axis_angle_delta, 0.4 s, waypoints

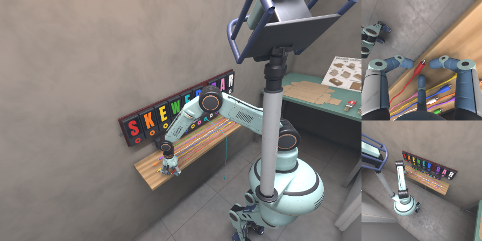R 385 387 800, 0 0 -100, 98 21 0, 35, tips 0 -26 133, 22 12 132, -22 13 132. Base. Camera -244 711 1661, 68 -47 -56, -62 -78 -10

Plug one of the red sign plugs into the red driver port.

position: -0.1 -0.3 2.1; rotation: 0.19 -0.60 0.78 6.7; thumb: 0.0 0.0 0.0; index: 0.0 0.0 -0.1; middle: 0.0 0.0 0.0
base: 0.0 0.0 0.0
